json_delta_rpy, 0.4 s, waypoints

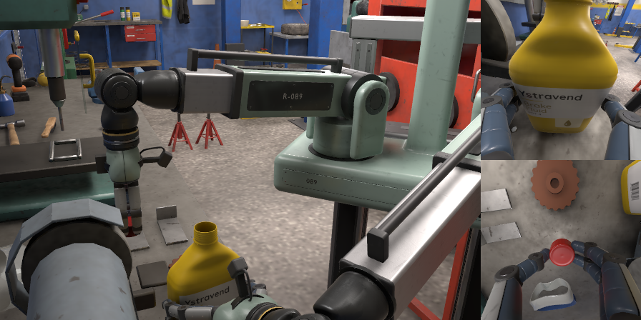R 445 -461 1025, -1 0 -100, 76 65 0, 30, tips 0 -23 145, 12 23 146, -12 24 147. L 532 -248 984, -51 -79 -34, -84 54 0, 110, tips 0 65 146, 12 -63 147, -12 -62 147. Camera 1032 36 1429, -85 -40 -36, -43 90 0

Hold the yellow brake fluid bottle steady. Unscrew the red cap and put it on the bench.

{"right": {"position": {"x": -0.5, "y": 0.1, "z": -102.9}, "rotation": {"roll": -0.2, "pitch": -0.2, "yaw": 0.2}, "grip": 0.12, "thumb": {"thumb_x": 0.0, "thumb_y": 23.5, "thumb_z": -9.3}, "index": {"index_x": 0.0, "index_y": -17.3, "index_z": -5.6}, "middle": {"middle_x": 0.0, "middle_y": -19.0, "middle_z": -6.9}}, "left": {"position": {"x": -0.1, "y": 0.5, "z": 0.2}, "rotation": {"roll": 0.0, "pitch": 0.1, "yaw": -0.1}, "grip": 0.76, "thumb": {"thumb_x": 0.0, "thumb_y": -25.2, "thumb_z": 1.7}, "index": {"index_x": 0.0, "index_y": 21.5, "index_z": 2.0}, "middle": {"middle_x": 0.0, "middle_y": 21.5, "middle_z": 2.0}}}
